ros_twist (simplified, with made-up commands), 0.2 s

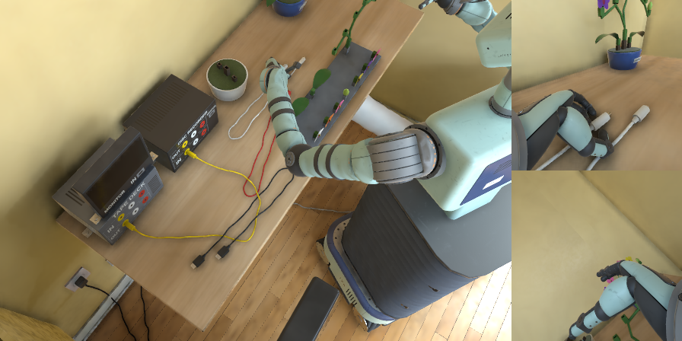R 489 -128 325, 7 99 12, 98 -9 19, 81, tips 13 -10 103, 18 89 104, 3 90 105. L 637 184 -1, 12 -63 -77, -98 -19 0, 18, tips 14 -18 91, 14 -61 91, 6 -36 62. Base. Camera -211 701 1182, 41 -20 -89, -44 -90 0

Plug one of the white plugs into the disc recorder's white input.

right_twist: {linear: {x: 0.000, y: 0.000, z: 0.000}, angular: {x: 0.00, y: 0.00, z: 0.00}}
right_gripper: {position: 0.081}
right_thumb: {thumb_x: 0.000, thumb_y: 0.000, thumb_z: 0.000}
right_index: {index_x: 0.000, index_y: 0.000, index_z: 0.000}
right_middle: {middle_x: 0.000, middle_y: 0.000, middle_z: 0.000}
left_twist: {linear: {x: 0.000, y: 0.000, z: 0.000}, angular: {x: 0.00, y: 0.00, z: 0.00}}
left_gripper: {position: 0.018}
left_thumb: {thumb_x: 0.000, thumb_y: 0.000, thumb_z: 0.000}
left_index: {index_x: 0.000, index_y: 0.000, index_z: 0.000}
left_middle: {middle_x: 0.000, middle_y: 0.000, middle_z: 0.000}
cmd_vel: {linear: {x: 0.000, y: 0.000}, angular: {z: 0.00}}
